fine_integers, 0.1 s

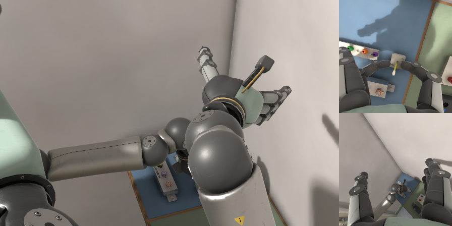R 503 -109 1345, 73 62 -29, 50 -77 -40, 126, tips 0 -75 145, 23 74 147, 0 74 147, -23 74 147. L 602 95 813, 34 0 -94, -10 -99 -3, 20, tips 0 20 129, 23 -99 132, 0 -18 131, -23 -102 129. Base. Camera 16 -624 1902, 41 62 -67, 84 -55 1
50340,-10882,134535,-20935,-2890,-13201,12610,0,-7530,14509,2303,7363,14674,0,7363,14674,-2303,7363,14674,60221,9463,81333,-30740,1564,-5320,1979,0,1980,12910,2303,-9911,13227,0,-1769,13083,-2303,-10236,12899,0,0,0

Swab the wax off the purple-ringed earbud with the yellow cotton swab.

50364,-10889,134526,-20958,-2902,-13196,12610,0,-7528,14510,2303,7360,14675,0,7360,14675,-2303,7360,14675,60223,9471,81335,-30743,1565,-5324,1484,0,1580,12910,2303,-10305,12839,0,-1369,13083,-2303,-10244,12890,2,-5,-1
